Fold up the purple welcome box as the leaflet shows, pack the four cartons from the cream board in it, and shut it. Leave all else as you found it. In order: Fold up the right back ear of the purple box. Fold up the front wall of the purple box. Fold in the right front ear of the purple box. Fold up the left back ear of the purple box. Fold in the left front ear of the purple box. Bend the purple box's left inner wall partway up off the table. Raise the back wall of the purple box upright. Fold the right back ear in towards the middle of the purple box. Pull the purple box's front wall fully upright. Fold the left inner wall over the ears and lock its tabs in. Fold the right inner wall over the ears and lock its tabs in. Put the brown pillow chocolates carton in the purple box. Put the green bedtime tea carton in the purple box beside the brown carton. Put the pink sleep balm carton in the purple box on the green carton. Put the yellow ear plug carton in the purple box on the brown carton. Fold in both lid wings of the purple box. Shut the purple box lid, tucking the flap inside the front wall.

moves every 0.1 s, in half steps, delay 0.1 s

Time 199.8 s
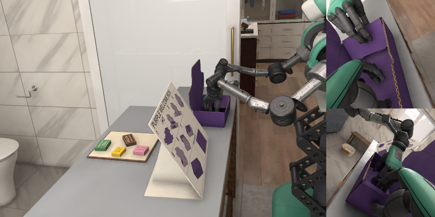C523 R564650630488592463470461413028t515528624i523571625m506571625r490540563l479539557e654634677 L552658595499599484500484401040t515481625i524426626m507426625r490460566l479461559e604623518

hold
Li501489501
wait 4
R496508501505500496500
R496514499513500494500
R496516499515500495500
R494516500517500494500t500505499i500495500m500495499l500501499
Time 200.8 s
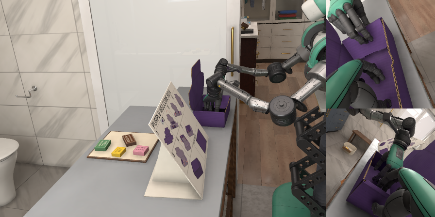C523 R564651630490594468470466411026t515529624i523569625m506569625r490540563l479539557e652633677 L552658595499599484500484401040t515481625i524426625m507426625r490460566l479461559e604623518

R495518497516500493500t500506498i500495499m500495499r500501499
R495518497516500493500t500507498i500495499m500495499
R495520497513500494500t501507498i500495499m500495499r500500499l501500499
R496518499507500496500t501507498 Li501489501
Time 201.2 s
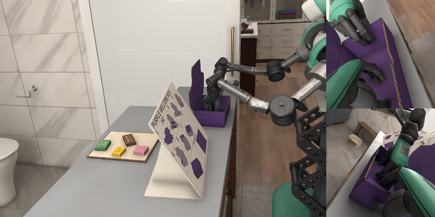C523 R564653630492598479469478408016t516533623i523565624m506565624r490542561l478540556e650631677 L553658595499599484500484401040t515481625i524426625m507426625r490460566l479461559e604623518

R494504502500500500500t501508498i500496499m500496499 L494504502500500500500
Rt501510497i499496499m499496499r500500499l500500499
Rt501511497m499495499
Rt500512497i499495499 Li500495500
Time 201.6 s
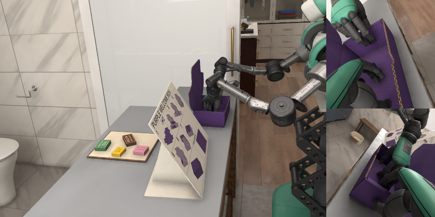C523 R563653630492598480469478407013t516534622i523562624m506562624r490542560l479540555e650631677 L552657595500599486500486401043t515481625i525421626m507426625r490460566l479461559e604623518

Rt500513496m500495498r500500499l500500499 Li500496500
Rt500514496i499493499m500493498 Li500497500
R499506496499500498500t501515495i499493498m500492497r500500499l500501499 L501518497495500497500i500498500
R500510494499500496500t501516494i499492498m500492497r500500499 L504536492489500497500i499499500
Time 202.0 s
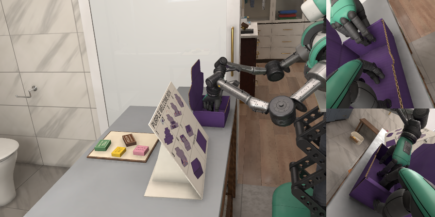C523 R563653630492598480469478408012t516535623i523562625m506562624r490542560l478540554e650631677 L552657595499599485500485401043t515481625i524421626m507426625r490460566l479461559e604623518

R499516492503500495500t501518493i499491497m500491496l500501499 L505540490i500499500
R499520492509500495500t502519493r500500499 L505540488i500499501
R499526492515500493500t502520492i499491497m499490496r500500499l501500499 Li501499501
R499530490516500491500t502521491i499490497
